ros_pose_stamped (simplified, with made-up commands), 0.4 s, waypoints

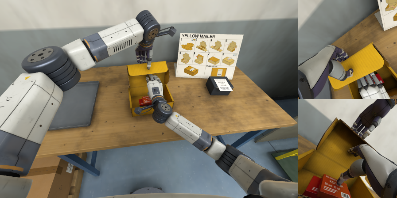R 630 -22 109, 75 11 -65, 64 10 76, 96, tips 16 -6 123, 21 106 124, 4 110 125, -13 106 121, -28 104 102. L 671 -15 228, -14 -2 -99, -98 -17 15, 35, tips 16 -28 123, 21 -76 125, 4 -81 124, -12 -86 122, -27 -88 109. Base. Head -2 49. Camera 124 -2 582, 66 -2 -75, -3 -100 0
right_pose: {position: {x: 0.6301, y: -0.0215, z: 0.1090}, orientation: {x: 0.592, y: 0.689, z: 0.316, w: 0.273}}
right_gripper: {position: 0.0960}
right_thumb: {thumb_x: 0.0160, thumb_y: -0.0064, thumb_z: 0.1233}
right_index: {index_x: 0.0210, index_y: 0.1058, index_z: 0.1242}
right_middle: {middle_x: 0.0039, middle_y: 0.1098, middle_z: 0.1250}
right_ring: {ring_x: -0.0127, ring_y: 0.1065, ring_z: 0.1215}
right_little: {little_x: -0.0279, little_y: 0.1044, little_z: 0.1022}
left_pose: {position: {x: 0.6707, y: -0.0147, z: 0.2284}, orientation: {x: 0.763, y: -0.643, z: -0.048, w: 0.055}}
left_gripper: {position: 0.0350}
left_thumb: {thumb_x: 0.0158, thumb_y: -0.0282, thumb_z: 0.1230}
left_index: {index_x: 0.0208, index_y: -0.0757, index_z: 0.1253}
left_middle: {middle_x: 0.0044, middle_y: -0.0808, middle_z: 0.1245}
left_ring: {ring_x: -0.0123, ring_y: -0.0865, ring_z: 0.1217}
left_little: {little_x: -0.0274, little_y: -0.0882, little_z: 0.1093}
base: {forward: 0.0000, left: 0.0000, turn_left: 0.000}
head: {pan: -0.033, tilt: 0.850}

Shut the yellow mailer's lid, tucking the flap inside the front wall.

right_pose: {position: {x: 0.6199, y: -0.0262, z: 0.1140}, orientation: {x: 0.592, y: 0.688, z: 0.317, w: 0.275}}
right_thumb: {thumb_x: 0.0154, thumb_y: -0.0085, thumb_z: 0.1239}
right_index: {index_x: 0.0210, index_y: 0.1008, index_z: 0.1252}
right_middle: {middle_x: 0.0039, middle_y: 0.1011, middle_z: 0.1249}
right_ring: {ring_x: -0.0127, ring_y: 0.1011, ring_z: 0.1215}
right_little: {little_x: -0.0279, little_y: 0.1010, little_z: 0.1044}
left_pose: {position: {x: 0.6647, y: -0.0165, z: 0.2244}, orientation: {x: 0.761, y: -0.644, z: -0.054, w: 0.061}}
left_gripper: {position: 0.0590}
left_thumb: {thumb_x: 0.0150, thumb_y: -0.0050, thumb_z: 0.1243}
left_index: {index_x: 0.0213, index_y: -0.0803, index_z: 0.1253}
left_middle: {middle_x: 0.0044, middle_y: -0.0786, middle_z: 0.1254}
left_ring: {ring_x: -0.0122, ring_y: -0.0798, ring_z: 0.1217}
left_little: {little_x: -0.0282, little_y: -0.0834, little_z: 0.1094}
base: {forward: -0.0004, left: -0.0001, turn_left: 0.000}
